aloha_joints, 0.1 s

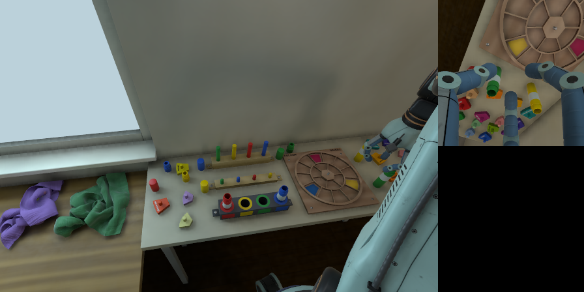R joints 69 21 102 11 55 -55, 168 -443 157, 0 2 -100, 94 -33 -1, 40, tips 0 -28 147, 24 14 146, -25 14 147. Torso joints 234. Base. Camera 45 173 661, 59 -32 -74, -47 -88 0
[1.197, 0.363, 1.775, 0.192, 0.968, -0.967, 0.28, 0.000, -0.028, 0.147, 0.024, 0.014, 0.146, -0.025, 0.014, 0.147, 0.234, 0.000, 0.000, 0.000]

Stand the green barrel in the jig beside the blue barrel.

[1.248, 0.464, 1.650, 0.187, 0.993, -1.011, 0.28, 0.000, -0.028, 0.147, 0.024, 0.014, 0.146, -0.024, 0.014, 0.147, 0.234, 0.000, 0.000, 0.000]
